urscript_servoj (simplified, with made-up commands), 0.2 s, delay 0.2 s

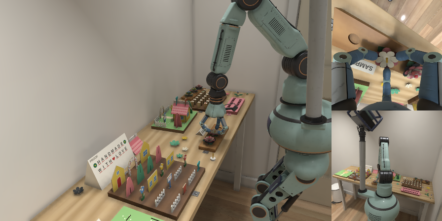R joints -31 31 131 -15 13 -44, 296 191 36, 1 1 -100, 1 100 1, 42, tips 0 -29 133, 25 15 132, -25 15 133. Torso joints 291. Base. Camera -3 1241 616, 43 -81 -39, -89 -45 -5
servoj([-0.5343, 0.5364, 2.2792, -0.2629, 0.2207, -0.7765])
rq_move(179)
set_thumb([0.000, -0.029, 0.133])
set_index([0.025, 0.015, 0.132])
set_middle([-0.025, 0.015, 0.133])
set_torso([0.291])
set_base([0.000, 0.000, 0.0000])

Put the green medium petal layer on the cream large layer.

servoj([-0.5078, 0.4770, 2.2828, -0.1928, 0.2799, -0.8313])
rq_move(188)
set_thumb([0.000, -0.027, 0.133])
set_index([0.023, 0.014, 0.132])
set_middle([-0.023, 0.014, 0.133])
